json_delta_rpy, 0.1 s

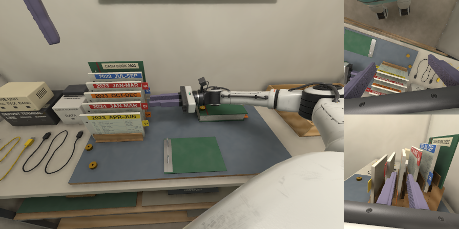R 565 -192 152, 45 89 -4, 89 -45 0, 26. L 368 63 457, 0 0 -100, 0 100 0, 128. Base. Head -30 43. Camera 141 -41 494, 63 -36 -69, -50 -87 0

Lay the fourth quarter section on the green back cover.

{"right": {"position": {"x": 5.2, "y": 10.5, "z": -1.6}}}
